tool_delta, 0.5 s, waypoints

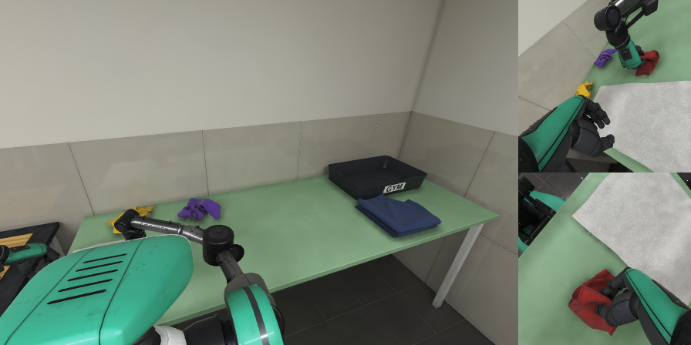R -363 718 661, 69 68 25, -63 73 -24, 5, tips 17 33 125, 21 53 126, 6 53 126, -13 48 122, -27 49 109. L -660 626 537, 3 100 8, -42 9 -90, 19, tips 15 -30 124, 21 -64 125, 4 -64 126, -13 -64 121, -28 -66 109. Base. Camera 774, 0 45 89, 100 -1 0

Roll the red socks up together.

R500519494511500501495t503540481i498477489m499488494r500499499l500501500 L500500500t500500500m500500500 B500500500
